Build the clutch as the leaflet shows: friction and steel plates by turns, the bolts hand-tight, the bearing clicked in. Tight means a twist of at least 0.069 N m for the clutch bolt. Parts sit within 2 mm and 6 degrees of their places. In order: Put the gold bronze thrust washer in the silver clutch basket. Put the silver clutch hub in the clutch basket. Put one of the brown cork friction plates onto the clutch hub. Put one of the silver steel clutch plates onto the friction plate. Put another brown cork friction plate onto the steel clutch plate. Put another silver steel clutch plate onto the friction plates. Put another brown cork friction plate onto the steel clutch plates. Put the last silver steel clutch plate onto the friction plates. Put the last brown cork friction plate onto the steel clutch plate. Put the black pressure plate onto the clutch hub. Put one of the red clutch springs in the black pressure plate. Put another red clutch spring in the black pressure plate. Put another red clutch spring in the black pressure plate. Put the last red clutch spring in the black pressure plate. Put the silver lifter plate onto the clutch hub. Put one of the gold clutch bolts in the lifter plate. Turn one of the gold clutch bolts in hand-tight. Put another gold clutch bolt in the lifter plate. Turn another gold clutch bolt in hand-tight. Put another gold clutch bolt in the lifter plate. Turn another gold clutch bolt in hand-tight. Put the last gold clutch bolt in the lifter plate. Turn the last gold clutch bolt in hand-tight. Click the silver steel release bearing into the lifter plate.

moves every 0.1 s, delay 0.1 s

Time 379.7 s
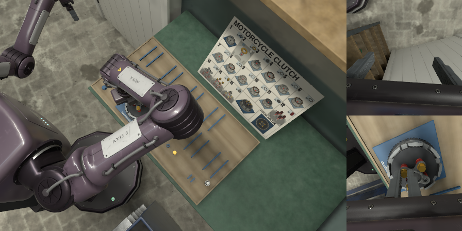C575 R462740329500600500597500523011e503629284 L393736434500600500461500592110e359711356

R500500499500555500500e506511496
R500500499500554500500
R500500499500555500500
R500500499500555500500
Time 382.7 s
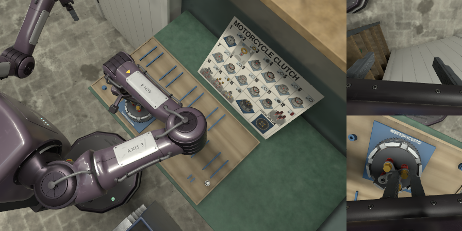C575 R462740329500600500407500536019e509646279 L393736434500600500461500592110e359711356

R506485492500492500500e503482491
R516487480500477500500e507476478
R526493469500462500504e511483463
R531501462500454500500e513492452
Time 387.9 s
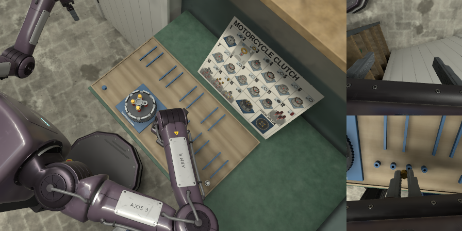C575 R496745293500600500586500450011e511647226 L393736434499600500461500592110e359711356

R482489527501449500500
R482490526500449500500
R482490527500449500500
R482490527500449500500
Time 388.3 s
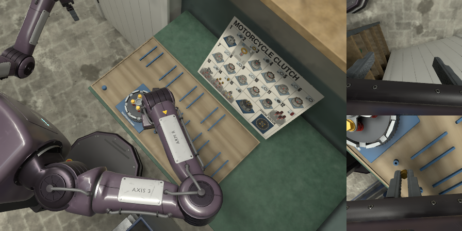C575 R487740307500600500594500535011e514643245 L393736434499600500461499592110e359711356

R481491527500449500500e499489538
R481491527500449500500e497487538
R482491526500449500500e494488537
R483492525500451500500
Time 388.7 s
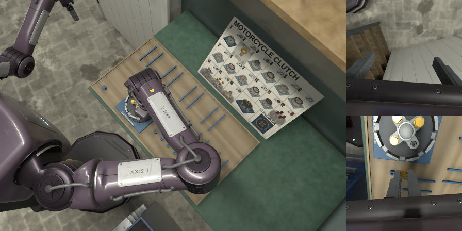C575 R480737318500600500550500587011e514639257 L393736434499600500461500592110e359711356

R484492524501454500500
R487493519501464501500
R491496511500476500500
R496498505500488500500
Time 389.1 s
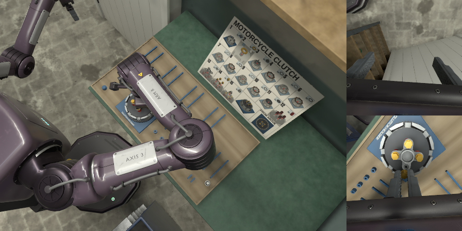C575 R474734328500600500487500599011e511635271 L393736434500600500461500592110e359711356

hold
hold
hold
hold
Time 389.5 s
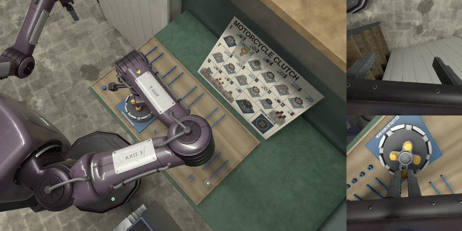C575 R474734328500600500484500599011e510635271 L393736434500600500461500592110e359711356

hold
R500500498
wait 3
R501504498500487499500
R501510497500476499500
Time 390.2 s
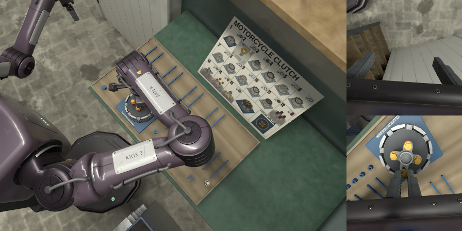C575 R474734328500600500484500599011e510635271 L393736434500600500461500592110e359711356

R500511498500483500500
R500509499
R500507499
R499506499
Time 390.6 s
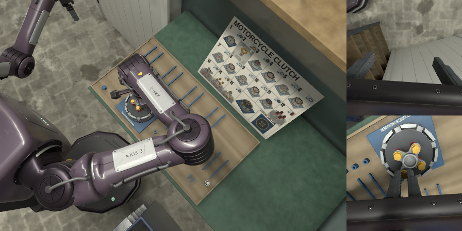C575 R474738328500600500462500593011e510636272 L393736434500600500461500592110e359711356

hold
hold
R500501498500524500500e500502501
R500501498500548500500
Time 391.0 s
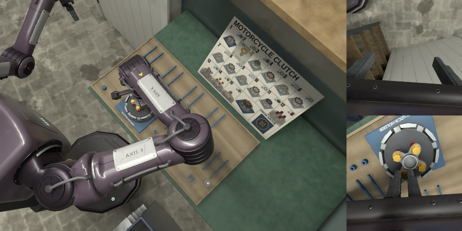C575 R474740328500600500462500593011e510637273 L393736434500600500461500592110e359711356

R499500499500556500500
R499501499500557500500
R500501499500557500500
R500500498500557500500e501508499
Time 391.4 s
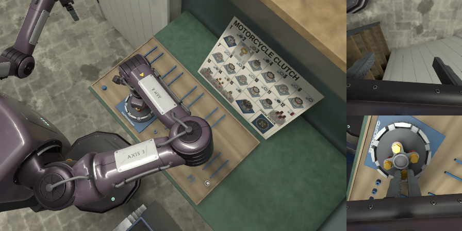C575 R474740328500600500549500587011e511642271 L393736434500600500461500592110e359711356

R500500498501557500500
R500500499500557500500
R499500499500557500500e500501501
R499500499500557500500e499497503
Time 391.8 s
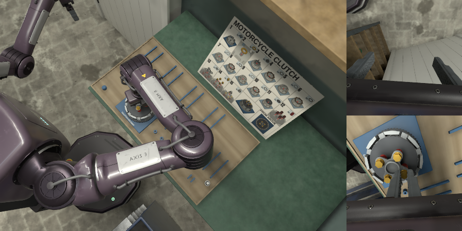C575 R474740328500600500598500519011e512644270 L393736434500600500461500592110e359711356

R500500499500557500500
R500500499500556500500e500502500
R500500499500556500500e500497501
R500500499500557500500
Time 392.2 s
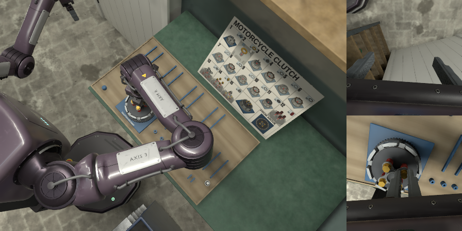C575 R474740328500600500584500446011e512645270 L393736434500600500461500592110e359712356

R500500499500557500500e499501502
R500500499500557500500e498496504
R500500499500557499500
R500500499500557499500e500503501
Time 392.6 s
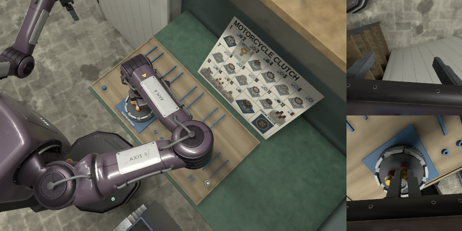C575 R474740328499600500514500401011e512644270 L393736434500600500461500592110e359711356

R500500498500556500500e499498502
R500500498500556500500
R500500498500556500500e500503501 Le502499501
R500500498500557500500e498496504
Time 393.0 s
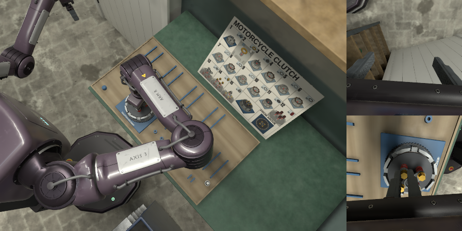C575 R474740328500600500434500425011e512645270 L393736434500600500461500592110e359711356

R500500498500557500500
R500500499500557500500e500505500 Le502499501
R500500499500557500500
R500500498500553500514
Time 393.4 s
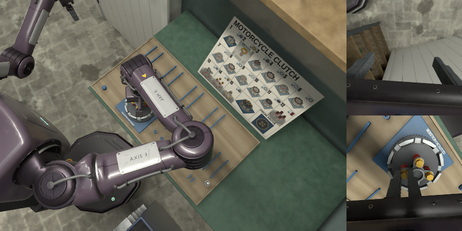C575 R474740328500600500400500503011e512645270 L393736434500600500461500592110e359711355

R500500498500533500508
hold
hold
hold
